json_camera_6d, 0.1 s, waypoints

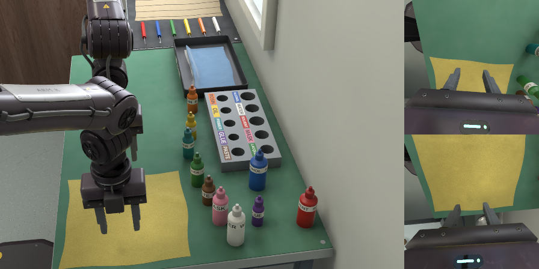R -155 171 981, 1 78 62, 99 -9 9, 50. L -181 46 1139, 0 79 62, 99 -7 10, 50. Base. Camera 1610, -1 -79 -62
{"right": {"position": [-0.155, 0.171, 0.981], "rotation": [-0.125, -0.615, 0.779, 0.992, -0.086, 0.091], "gripper": 0.050}, "left": {"position": [-0.181, 0.046, 1.139], "rotation": [-0.121, -0.613, 0.781, 0.993, -0.074, 0.096], "gripper": 0.050}, "base": [0.000, 0.000, 0.000]}

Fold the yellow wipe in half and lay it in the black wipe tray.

{"right": {"position": [-0.155, 0.170, 0.982], "rotation": [-0.125, -0.613, 0.780, 0.992, -0.086, 0.091], "gripper": 0.050}, "left": {"position": [-0.181, 0.046, 1.140], "rotation": [-0.122, -0.608, 0.784, 0.993, -0.076, 0.095], "gripper": 0.050}, "base": [0.000, -0.023, 0.000]}
